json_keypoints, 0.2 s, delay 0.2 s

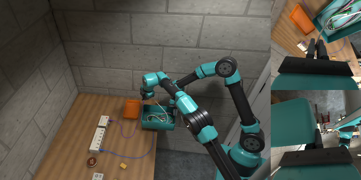R 509 -270 940, -18 62 -77, -96 -28 0, 3. L 715 -202 1094, 18 -15 -97, -82 52 -23, 11. Camera 374 652 2021, 32 -66 -68, -91 -42 -2
{"right": {"points": [530.2, -344.4, 1032.2, 520.2, -267.1, 940.2, 498.3, -273.5, 940.1]}, "left": {"points": [693.5, -184.6, 1211.0, 702.1, -194.4, 1090.7, 727.4, -210.3, 1097.7]}}

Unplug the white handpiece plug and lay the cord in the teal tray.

{"right": {"points": [529.4, -345.1, 1032.9, 519.1, -267.7, 941.2, 499.4, -273.4, 941.0]}, "left": {"points": [675.2, -176.7, 1161.3, 680.4, -184.5, 1041.3, 699.2, -190.7, 1044.2]}}
